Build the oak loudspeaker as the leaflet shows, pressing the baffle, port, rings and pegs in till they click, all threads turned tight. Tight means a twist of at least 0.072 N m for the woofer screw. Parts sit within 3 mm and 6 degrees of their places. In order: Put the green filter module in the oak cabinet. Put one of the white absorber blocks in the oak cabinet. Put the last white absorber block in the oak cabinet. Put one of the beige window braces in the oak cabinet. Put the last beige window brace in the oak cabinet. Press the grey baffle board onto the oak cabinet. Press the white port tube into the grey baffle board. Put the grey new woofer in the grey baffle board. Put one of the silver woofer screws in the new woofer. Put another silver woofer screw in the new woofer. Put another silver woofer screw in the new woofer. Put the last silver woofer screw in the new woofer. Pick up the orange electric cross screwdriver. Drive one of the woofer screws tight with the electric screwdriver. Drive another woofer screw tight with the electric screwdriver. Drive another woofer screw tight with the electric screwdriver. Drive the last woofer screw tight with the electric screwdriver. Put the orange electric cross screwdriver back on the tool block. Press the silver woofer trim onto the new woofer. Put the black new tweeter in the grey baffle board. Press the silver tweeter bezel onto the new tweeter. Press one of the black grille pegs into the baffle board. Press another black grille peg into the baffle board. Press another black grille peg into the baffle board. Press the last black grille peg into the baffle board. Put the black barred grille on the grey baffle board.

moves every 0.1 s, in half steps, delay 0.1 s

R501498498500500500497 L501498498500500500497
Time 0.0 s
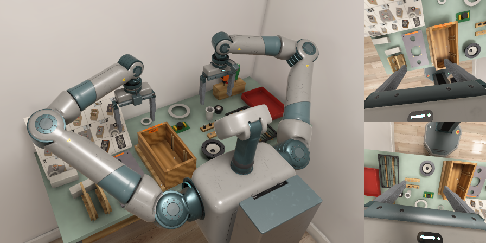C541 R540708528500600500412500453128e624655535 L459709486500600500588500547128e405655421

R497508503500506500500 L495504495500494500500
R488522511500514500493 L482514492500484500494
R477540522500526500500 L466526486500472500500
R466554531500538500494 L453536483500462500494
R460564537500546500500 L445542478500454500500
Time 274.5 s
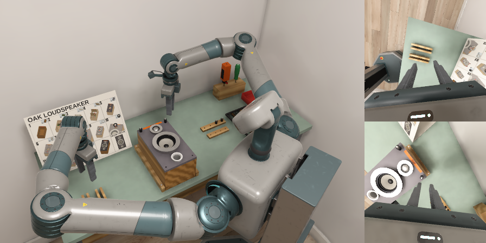C541 R492741544499600500525500597027e571666569 L411747451500600500420500560056e421677366

R620532559500500498503e617534531
R615550558e614546528
R612560555e610552522
R610564553e611552516
R610564553500500500503e607554509
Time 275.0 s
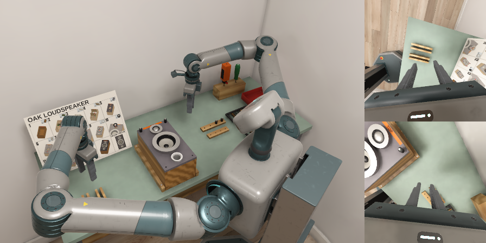C541 R517750557500600500525500597030e597673575 L411747451500600500420500560056e421677366

R610564553e608554502
R609566551
R609566551
R603562549
R593556545
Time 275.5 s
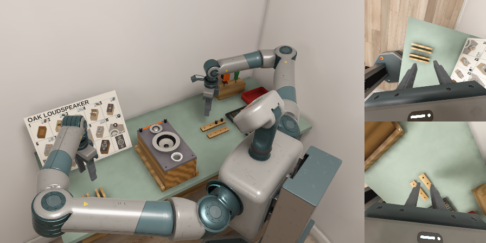C541 R540764568499600500525501597033e623685576 L411747451500600500420500560056e421677366

R571548536502500500503
R545540522
R523530509
hold
hold
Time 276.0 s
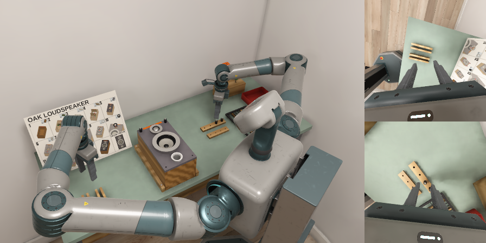C541 R552774575499600500525500597036e636693573 L411747451500600500420500560056e421677366

hold
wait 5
R499498496
hold
hold
R500498498
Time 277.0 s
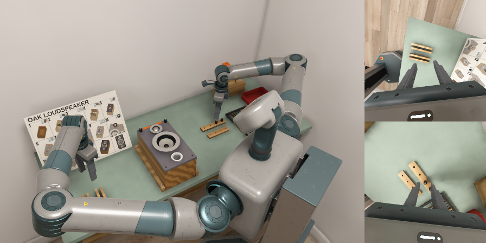C541 R552774574500600500525500597036e637693573 L411747451500600500420500560056e421677366

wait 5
R502516500500500500491
R502536500500500500490
R502552500e487506505
R500554498
R500546498
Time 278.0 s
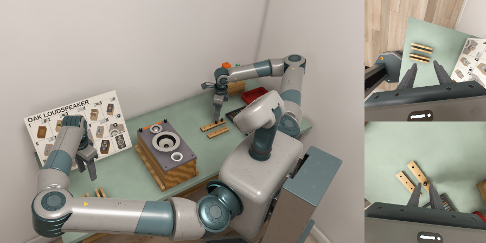C541 R552779574500600500525500597026e636695573 L411747451500600500420500560056e421677366

R501536498
R501522498
hold
hold
hold
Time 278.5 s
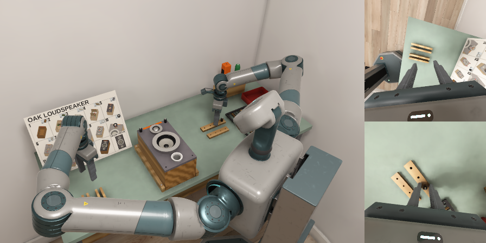C541 R552787574500600500525500597026e634696574 L411747451500600500420500560056e421677366

R501496498500500500474
hold
hold
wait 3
R500482498
R500466498
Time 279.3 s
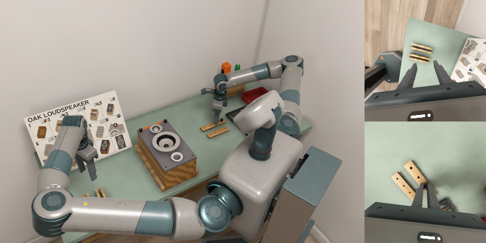C541 R552787574500600500525500597012e634696574 L411747451500600500420500560056e421677366

R500452498
R501446496
R491432480
R478420460
R461420431e453454509
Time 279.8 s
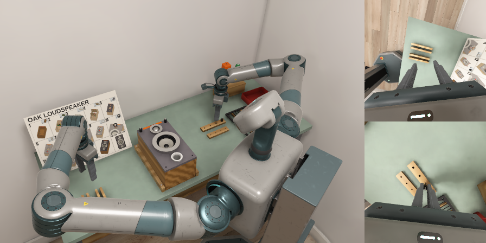C541 R551777574499600500525500597012e636694573 L411747451500600500420500560056e421677366

R447428410
R439436395
R438442390
R438442390
R438444390e394440503
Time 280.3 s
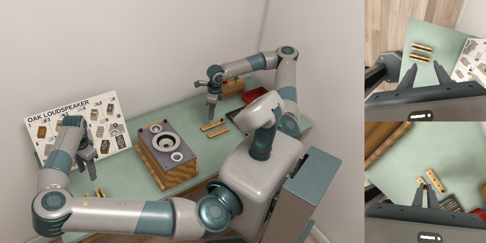C541 R540762556500600501525499597012e622684576 L411747451500600500420500560056e421677366

R438442390e390434496
R437442388e384434489
R436442388e382436481
R436444390e380436474
R438444390e380436465
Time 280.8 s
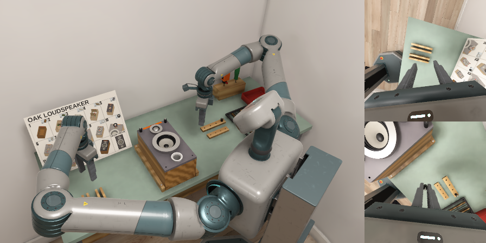C541 R528751535500600501525499597012e599670575 L411747451500600500420500560056e421677366

R438446390e380438457
R437454386e379444451
R435466384e375452444
R432480383e371460437
R432490381
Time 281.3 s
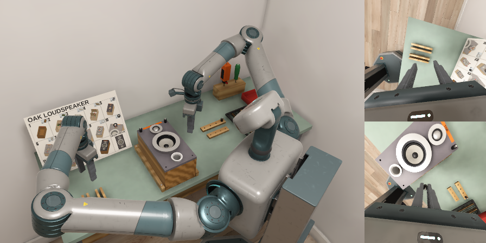C541 R512740508500600501525499597012e573656565 L411747451500600500420500560056e421677366

R432496381
R432500381
R432504383
R435512386e390494412
R448530406
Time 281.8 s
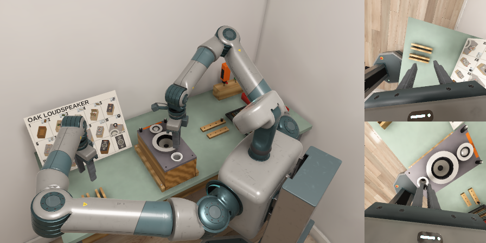C541 R497739483500600501525499597012e545650549 L411747451500600500420500560056e421677366

R465548434
R483554465
R495546487
R501528496
R502512500
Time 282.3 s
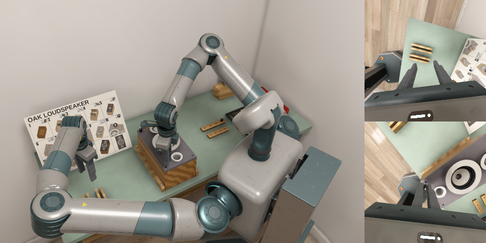C541 R489748469500600500525500597012e531653538 L411747451500600500420500560056e421676366

hold
hold
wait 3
R504498501
R505498503
hold
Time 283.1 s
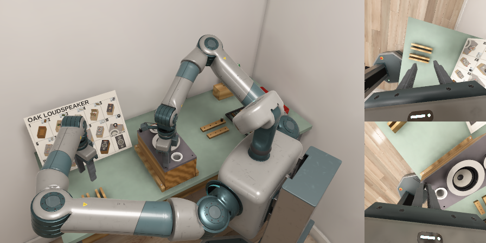C541 R489750469500600500525500597012e530654538 L411747451500600500420500560056e421676366

hold
hold
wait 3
R498504500
R494508501
R494514501
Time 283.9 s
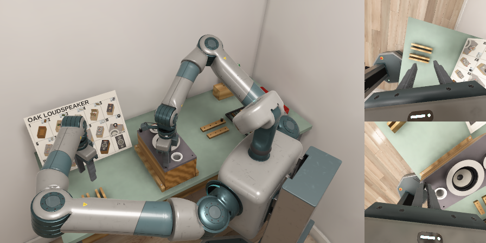C541 R489750469500600500525500597012e530654538 L411747451500600500420500560056e421676366

R496516501
R500518500
R504518501
R502518501
R502522501
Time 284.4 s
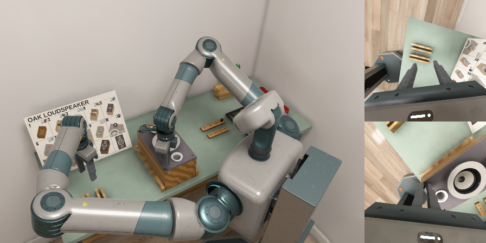C541 R488753470500600500525500597012e529657538 L411747451500600500420500560056e421676366

R502526501
R502528501
R502524501
hold
hold
R502514501
